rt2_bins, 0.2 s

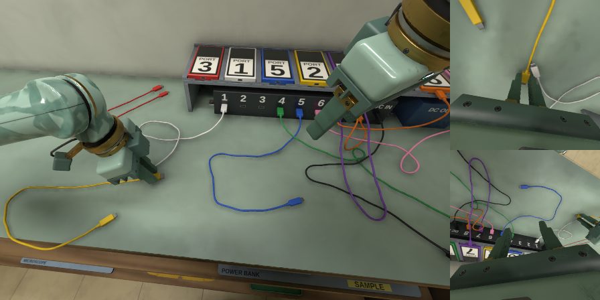R 423 -121 1032, 22 15 -96, -56 83 0, 55. L 428 191 841, 10 -25 -96, 96 27 3, 15. Base. Head 6 52. Camera 203 6 1229, 62 6 -78, 10 -100 0

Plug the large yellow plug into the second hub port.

0 128 128 128 128 128 128 127 128 128 128 127 128 127 255 128 128 128 128 128
